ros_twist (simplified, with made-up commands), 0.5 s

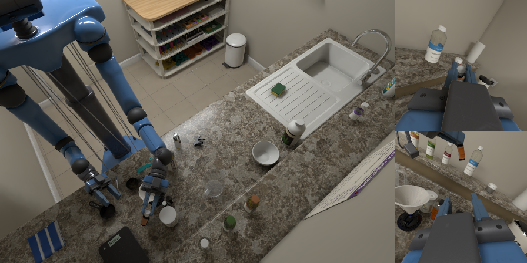R 669 -100 277, 98 20 -7, 21 -78 59, 48. L 842 6 390, 68 -73 4, -70 -64 31, 20. Base. Camera 1103 79 1215, -43 28 -86, 61 79 -4

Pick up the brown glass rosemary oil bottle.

right_twist: {linear: {x: 0.000, y: 0.000, z: 0.000}, angular: {x: 0.00, y: 0.00, z: 0.00}}
right_gripper: {position: 0.048}
left_twist: {linear: {x: -0.171, y: -0.094, z: -0.113}, angular: {x: -0.03, y: -0.01, z: 0.02}}
left_gripper: {position: 0.018}
cmd_vel: {linear: {x: 0.000, y: 0.000}, angular: {z: 0.000}}
